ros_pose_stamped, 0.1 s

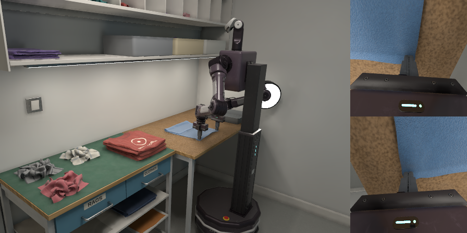R 222 -141 818, 4 0 -100, 100 -1 4, 0. L 219 147 818, 4 0 -100, -100 0 -4, 0. Base. Camera -724 1758 1517, 57 -78 -28, -80 -60 3
right_pose: {position: {x: 0.2216, y: -0.1410, z: 0.8178}, orientation: {x: 0.709, y: 0.705, z: 0.014, w: 0.012}}
right_gripper: {position: 0.0000}
left_pose: {position: {x: 0.2192, y: 0.1469, z: 0.8179}, orientation: {x: -0.708, y: 0.706, z: -0.014, w: 0.012}}
left_gripper: {position: 0.0000}
base: {forward: 0.0000, left: 0.0000, turn_left: 0.000}

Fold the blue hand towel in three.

right_pose: {position: {x: 0.2246, y: -0.1410, z: 0.8152}, orientation: {x: 0.709, y: 0.705, z: 0.015, w: 0.013}}
right_gripper: {position: 0.0001}
left_pose: {position: {x: 0.2224, y: 0.1471, z: 0.8157}, orientation: {x: -0.708, y: 0.706, z: -0.013, w: 0.011}}
base: {forward: 0.0002, left: 0.0000, turn_left: 0.000}
